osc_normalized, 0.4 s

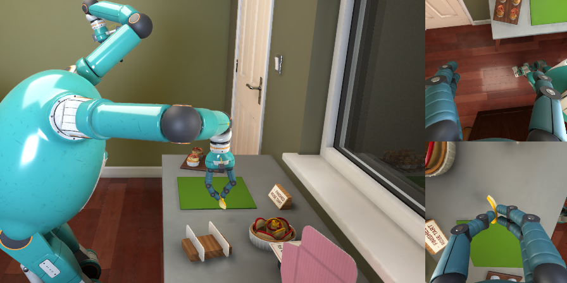R 475 -266 86, 6 -1 -100, -96 26 -6, 1, tips 0 -10 145, 12 8 147, -12 8 147. L 244 429 415, 35 -14 -93, -38 -92 0, 126, tips 0 75 145, 12 -74 147, -12 -74 147. Base. Camera 15 -1357 634, 35 89 -30, 94 -35 5

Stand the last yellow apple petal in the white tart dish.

[0.218, -0.526, 0.063, -0.009, -0.002, 0.037, 1.00, 0.000, 0.000, 0.000, 0.000, 0.000, 0.000, 0.000, 0.000, 0.000, 0.000, 0.000, 0.000, 0.000, 0.000, 0.000, -1.00, 0.000, 0.000, 0.000, 0.000, 0.000, 0.000, 0.000, 0.000, 0.000, 0.000, 0.000, 0.000]
